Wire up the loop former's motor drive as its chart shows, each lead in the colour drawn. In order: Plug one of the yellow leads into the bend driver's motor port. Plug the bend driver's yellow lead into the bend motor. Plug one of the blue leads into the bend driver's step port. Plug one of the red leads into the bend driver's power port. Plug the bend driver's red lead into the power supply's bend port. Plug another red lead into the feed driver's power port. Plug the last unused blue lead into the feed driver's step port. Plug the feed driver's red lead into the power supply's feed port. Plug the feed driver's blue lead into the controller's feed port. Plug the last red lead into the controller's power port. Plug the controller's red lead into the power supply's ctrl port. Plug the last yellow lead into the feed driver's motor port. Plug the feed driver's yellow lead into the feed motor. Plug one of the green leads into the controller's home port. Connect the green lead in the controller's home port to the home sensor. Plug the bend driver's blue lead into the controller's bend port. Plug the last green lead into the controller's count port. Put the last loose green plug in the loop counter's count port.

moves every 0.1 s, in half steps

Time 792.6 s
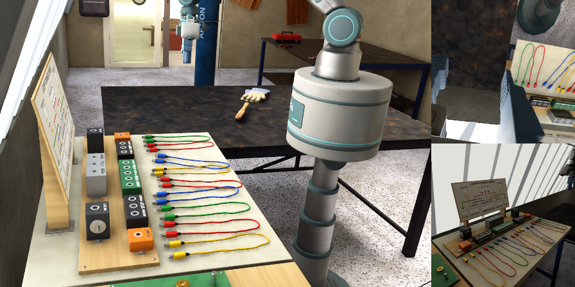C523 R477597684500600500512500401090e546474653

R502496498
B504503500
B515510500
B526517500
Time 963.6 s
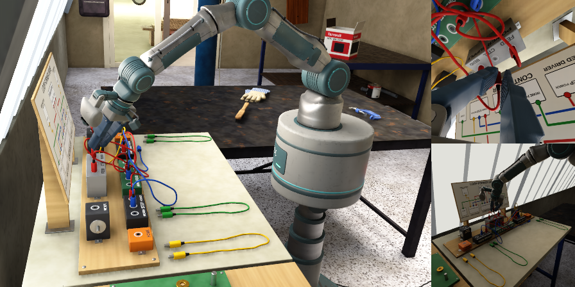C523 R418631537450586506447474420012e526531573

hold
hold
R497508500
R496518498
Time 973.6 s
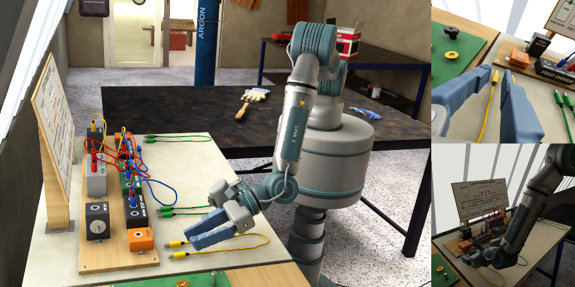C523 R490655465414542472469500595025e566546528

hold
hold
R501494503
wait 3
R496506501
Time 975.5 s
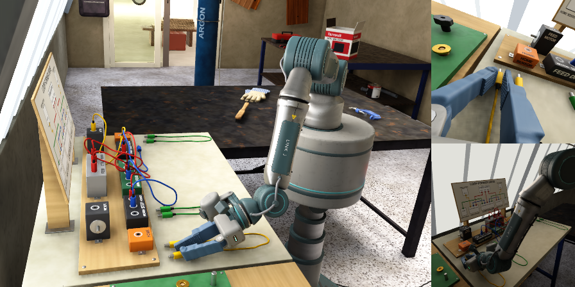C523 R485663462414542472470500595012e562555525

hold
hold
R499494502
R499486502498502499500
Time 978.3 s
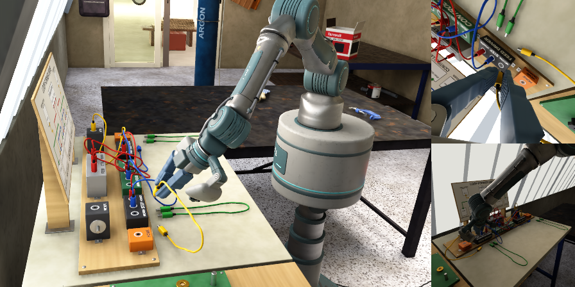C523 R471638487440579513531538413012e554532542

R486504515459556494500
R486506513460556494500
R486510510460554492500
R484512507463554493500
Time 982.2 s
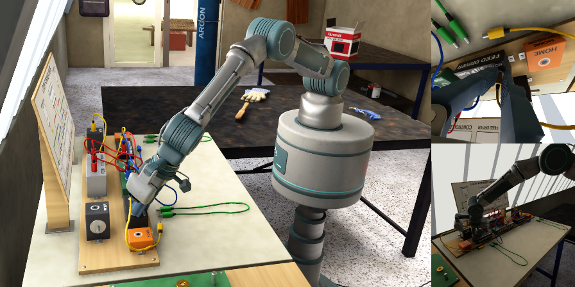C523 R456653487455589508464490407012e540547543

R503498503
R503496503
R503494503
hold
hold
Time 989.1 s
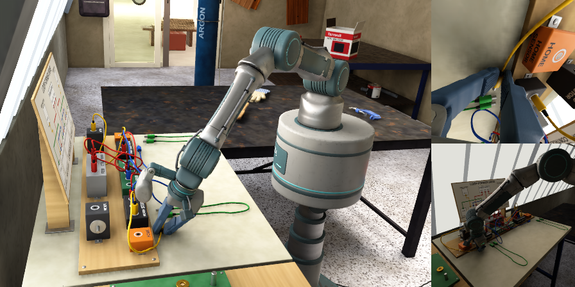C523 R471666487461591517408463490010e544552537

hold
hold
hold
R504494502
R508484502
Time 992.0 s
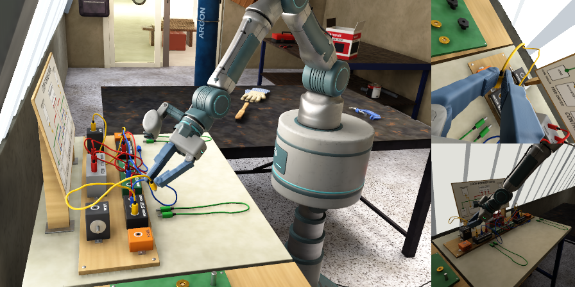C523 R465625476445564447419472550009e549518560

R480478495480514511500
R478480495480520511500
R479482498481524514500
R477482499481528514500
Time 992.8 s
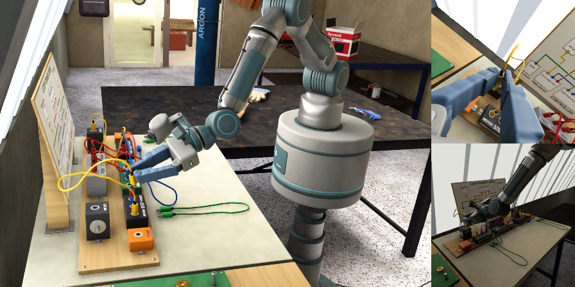C523 R454620475415537462452474584009e550525551

R474496502491540518500
R476498502491540516500
R476502503490542515500
R476506504490544514500
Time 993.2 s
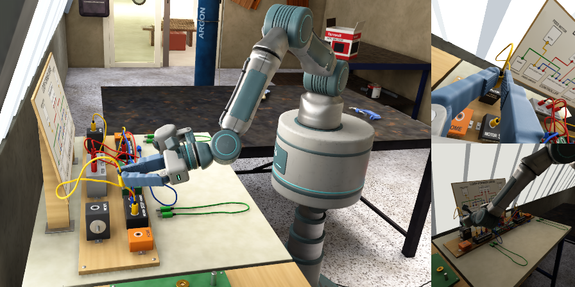C523 R448621475404525489483477596009e551537540

R478510504488546511500
R480512504487546509500
R479514508486542506500
R478518509485536504500
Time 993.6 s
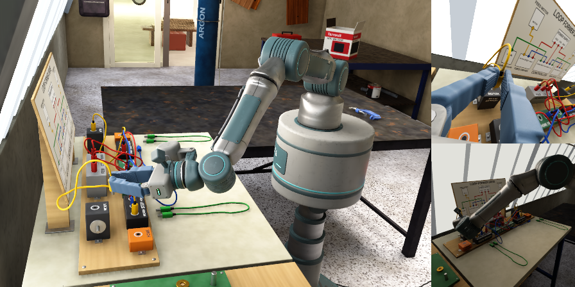C523 R443625476404521519517487598009e549557531

R478518511488522505500
R475518511492510504500
R474516512495504503500
R476514510495502503500
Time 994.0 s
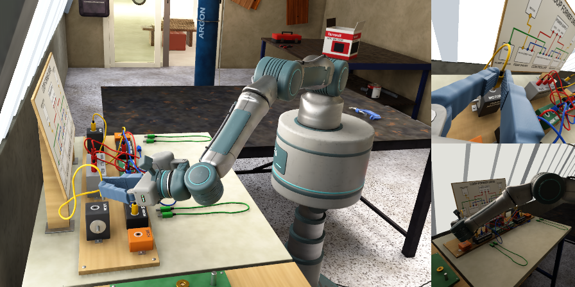C523 R437629478406520527525492596009e546570530

R480514509495502503500
R485510508496502504500
R492504505
hold
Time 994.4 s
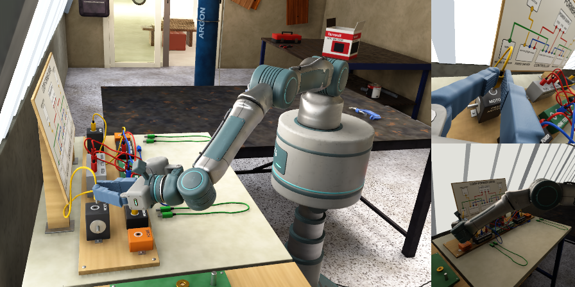C523 R434632479406519527527495596009e544576530

hold
hold
hold
R500504504502500500500
R498512504504500500500
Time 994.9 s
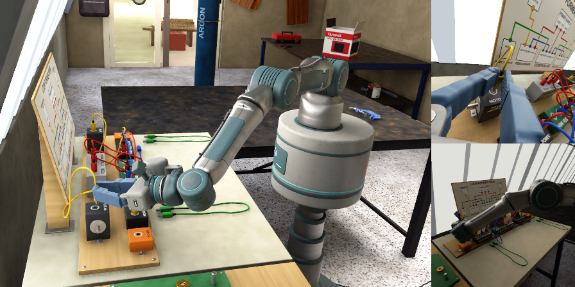C523 R434633479406519527527494596009e544577530

R496512504
R495508506
R497502506
R499502506
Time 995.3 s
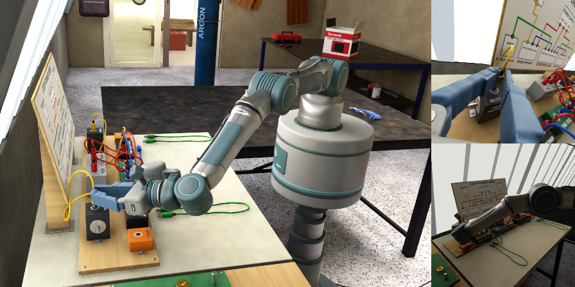C523 R432635479406519527527493596009e543581531

R502504504
R502506504
R502504504
hold
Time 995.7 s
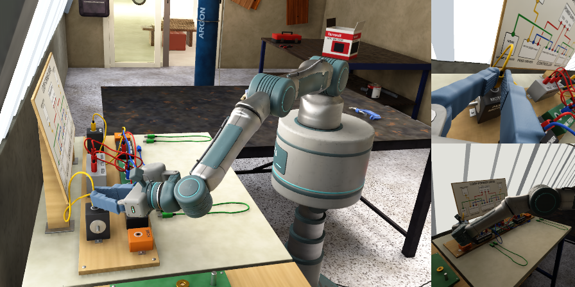C523 R432636479406518527527493596009e543582531

hold
hold
R502506502
R504512502
R504516502
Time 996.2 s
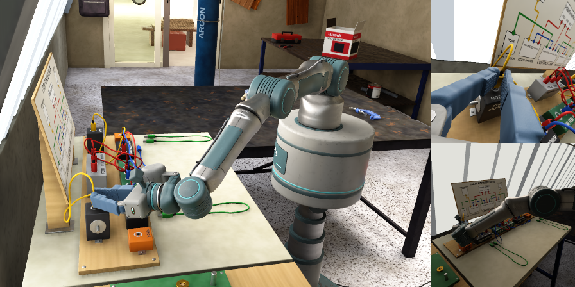C523 R432637479406518528527493596009e543584531

R502516502
R502518502
R502518502
hold
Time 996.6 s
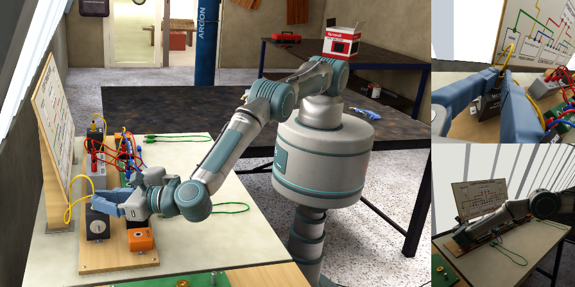C523 R432639479406518528527493596009e543586531

hold
R501504504
R501498504
R501494504
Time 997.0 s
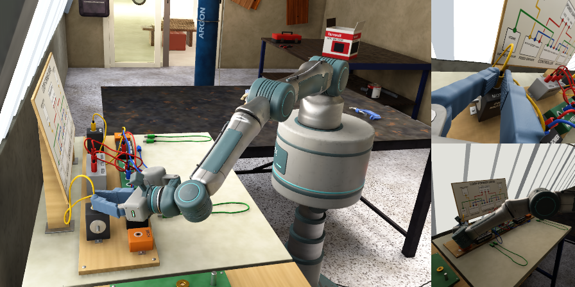C523 R432639479406518528527493596009e543585531

R502492502
hold
hold
R502500502
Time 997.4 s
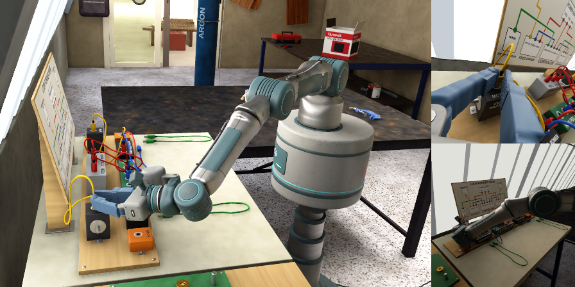C523 R432639479406519528527493596009e543584531

R501508504
R501510504
R502510502500500500510
R502506502500500498508
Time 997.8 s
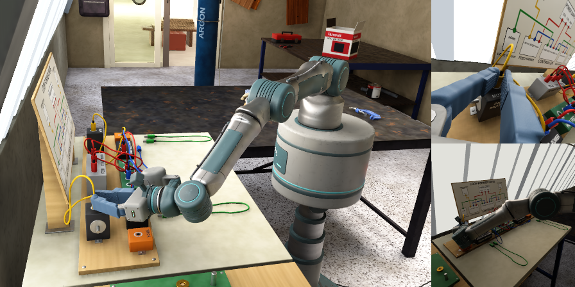C523 R432639479406517528527493596009e543586531

R502502502500500498511
hold
hold
hold
hold
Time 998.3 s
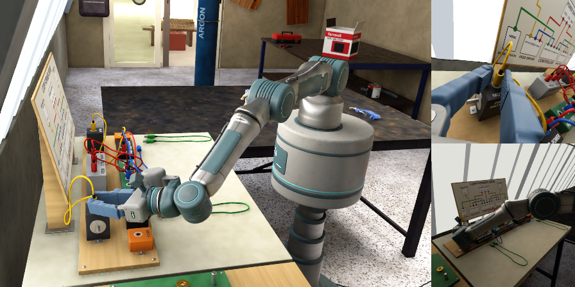C523 R432639479406518528527493596020e543586531

hold
R508494503
R516488502
R530480500500498500500
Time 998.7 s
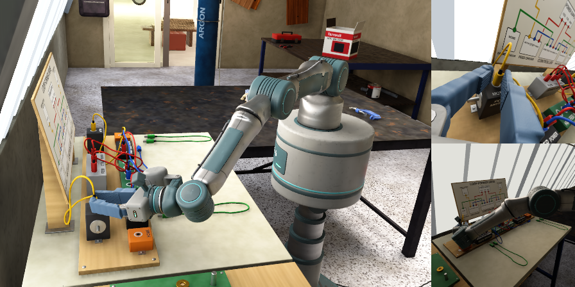C523 R434638479406518527527493596020e544583530

R541472497500496500500
R547464496502494500500
R544460500504492501500
R544462506504488501500
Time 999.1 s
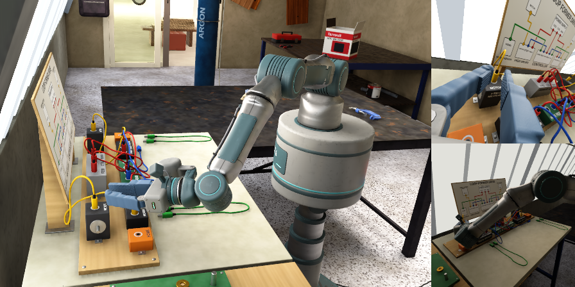C523 R444631478404517522521491597020e548568529

R544466514504486501500
R548474520505486497500
R549480527506484496500
R555488534506484496500
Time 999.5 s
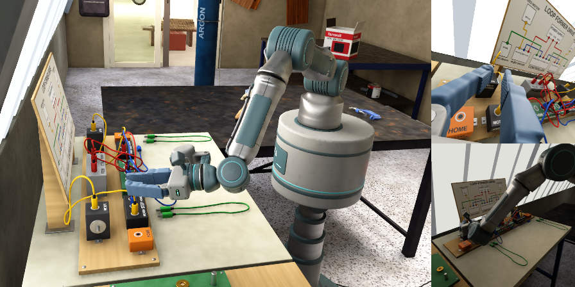C523 R454627482402518510508487599020e552550532

R558498539506484494500
R563508542506484492500
R565518550505482489500
R567536557505482486500
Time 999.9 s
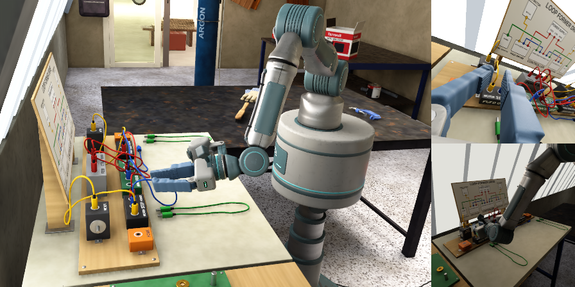C523 R468630491403524497493483598020e557536537

R566550561504482483500
R559568561502484481500
R545580559501486480500
R525582549499490482500
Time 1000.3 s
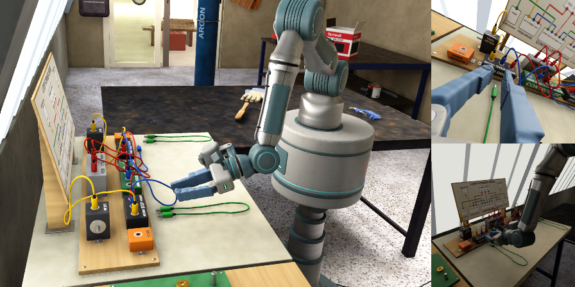C523 R479646504408537486479484596020e557532540

R509572539496494485500
R502550526497498491500
R500526512499498494500
R501510505
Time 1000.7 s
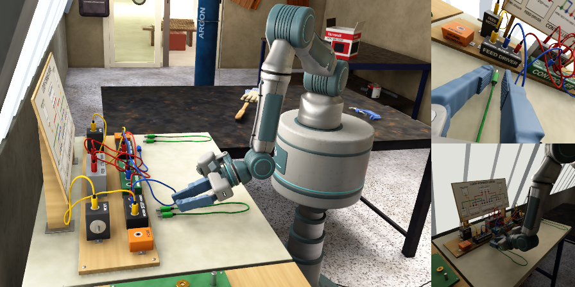C523 R479656508411542483475487596020e552537540

hold
hold
R501496503
R500496504
R496498511
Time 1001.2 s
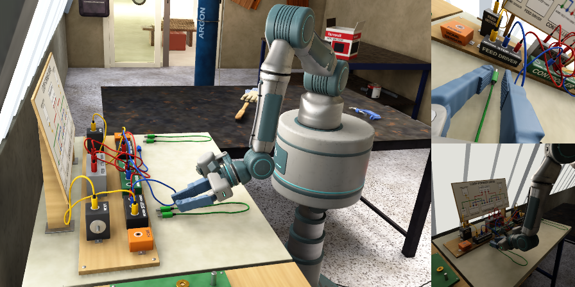C523 R479656508411542483475487596020e552537540

R491500520498502499500
R490502524
R491502525499502502500
R489502524
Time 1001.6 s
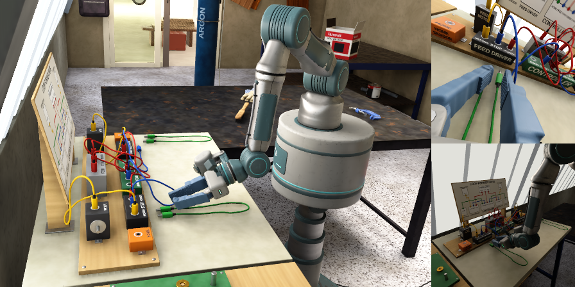C523 R477657513411542484477488596020e549538541

R490502522
R494500515
hold
hold
hold
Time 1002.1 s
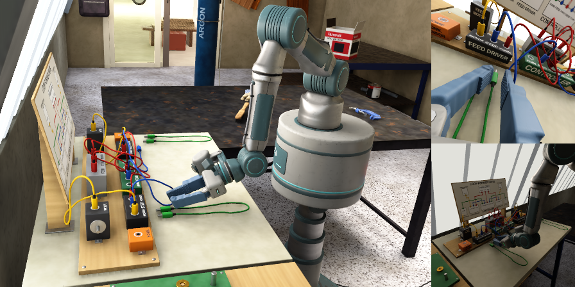C523 R475658515411542484477488596020e547538542

R496504503
R492512502
R488516500
R490514497500498500500
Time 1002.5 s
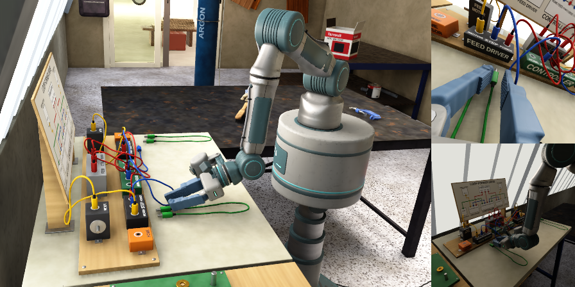C523 R473660515411542484477488597020e545541542

R492512498
R494508499500500500497
R495506497
R498504496
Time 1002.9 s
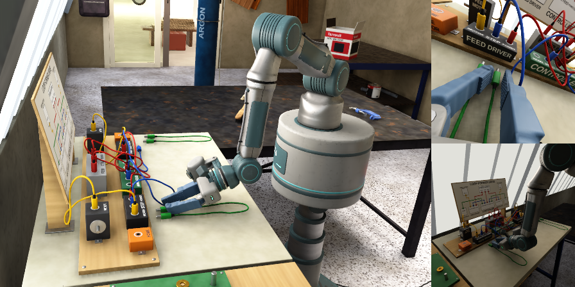C523 R471663514411542484476487596017e544544542

hold
hold
R502498501500500500483
hold
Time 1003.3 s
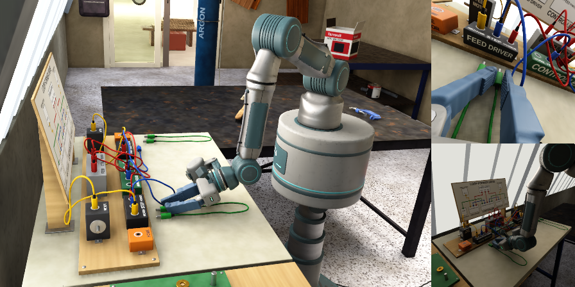C523 R471663514411542484476487596014e544544541

hold
hold
hold
hold
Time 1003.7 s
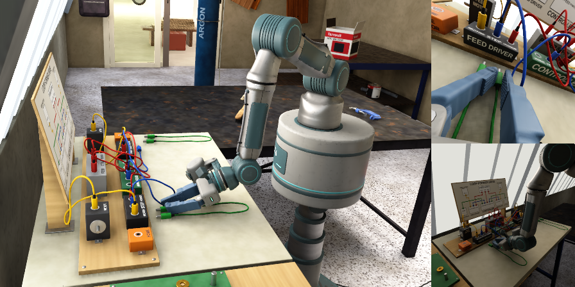C523 R471663514411542484477487596012e544544541

R504490500
R509480496
R516462488
R522446482501498498500
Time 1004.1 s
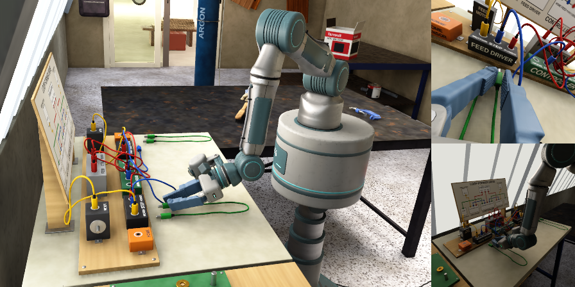C523 R474658511411542483476487596012e546541542

R525434480504492493500
R523430481505484487500
R514432485508474479500
R504434491515464474500
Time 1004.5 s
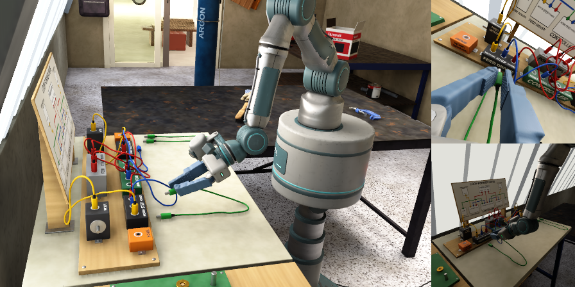C523 R477644507420553474461485591012e552524550

R490436497520456472500
R477438502524452473500
R465442508526456475500
R455446512526462478500
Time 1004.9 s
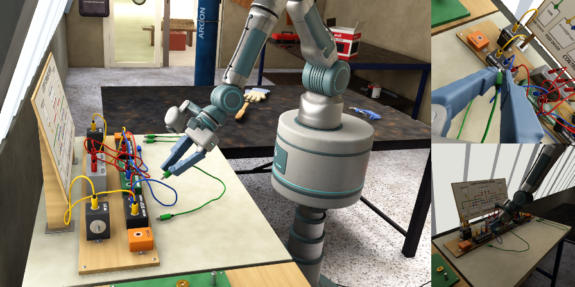C523 R471632508442572462430480569012e552510568

R452454513521470482500
R455462515518476484500
R455466514520476484500
R450470517526472486500
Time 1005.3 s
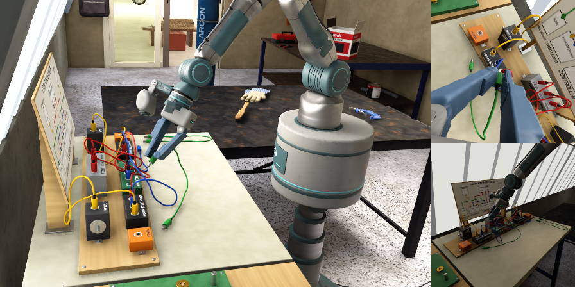C523 R461624510460585465416481550012e548508575

R448478521531466490500
R450486520536462492500
R454492521541460495500
R458496520542462496500
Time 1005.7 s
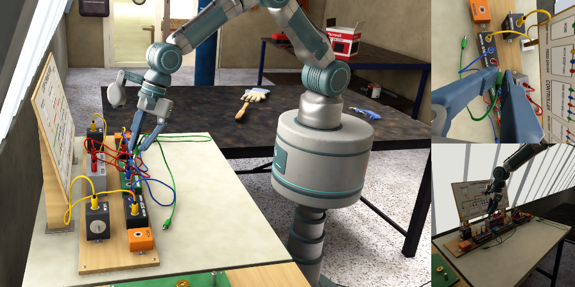C523 R450622515473594481404476517012e540516573

R463502520544464497500
R467508519548466498500
R474514516548470497500
R479518515548474497500
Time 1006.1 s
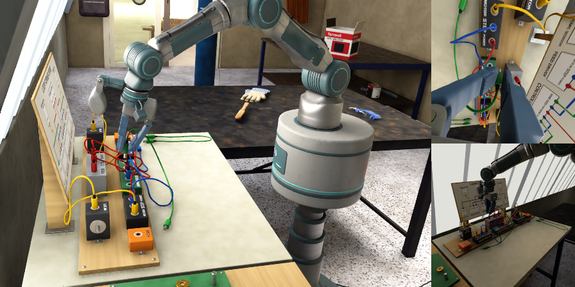C523 R442624518478597509403479485012e532529565

R482524516547476497500
R488530514543480497500
R496536511537486498500
R499538510525492498500
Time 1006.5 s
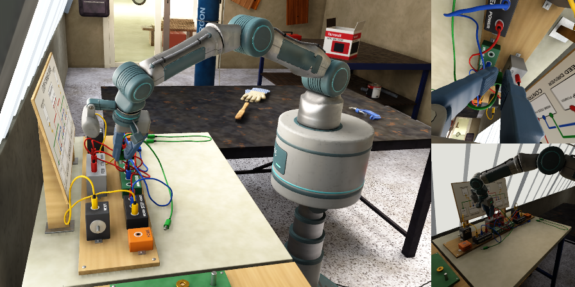C523 R440631520478591535406489467012e528547556

R502534509515496500500
R503522509506498502500
R504510506502498501500
R503502503
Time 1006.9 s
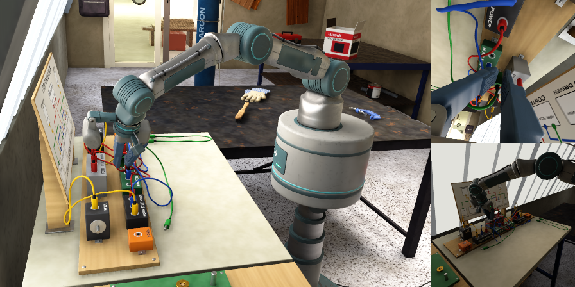C523 R440636522477589539407491465012e527552554

hold
hold
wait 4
R505498504
hold
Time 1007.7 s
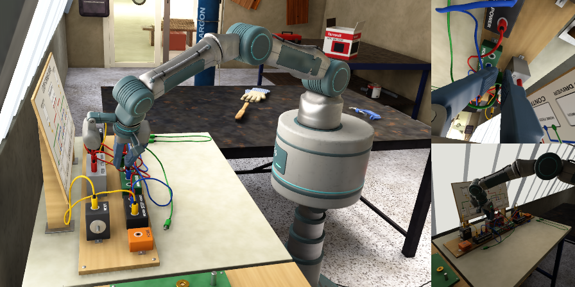C523 R440636522477589538407491465012e527552554

R503496503
hold
hold
R503504505
R501512509
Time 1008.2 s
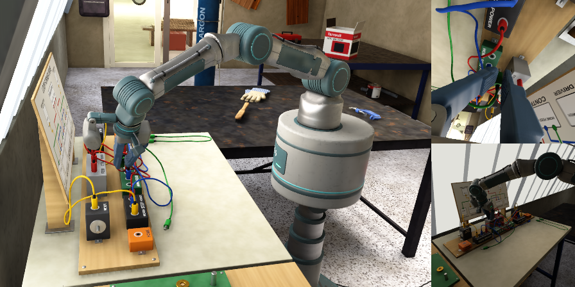C523 R440637522477589538407491465012e527552554

R501516511499500502500
R501516511
R503514511
R505514512
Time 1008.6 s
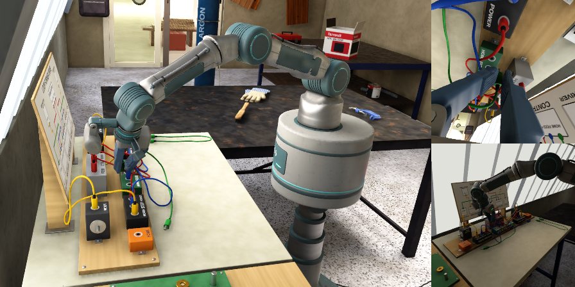C523 R440641523477589538407490465012e526553554

R505514510
R507514511
R513514511
R518510508
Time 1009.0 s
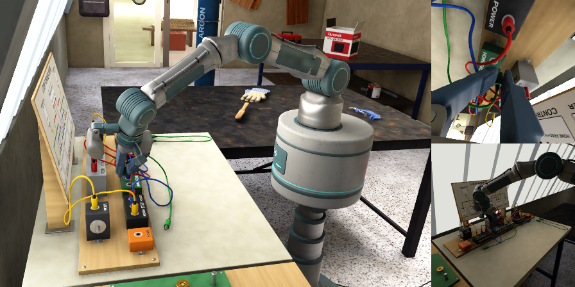C523 R441645525476589538407490465012e526552555

R521504507
R519502506
R515500505
hold
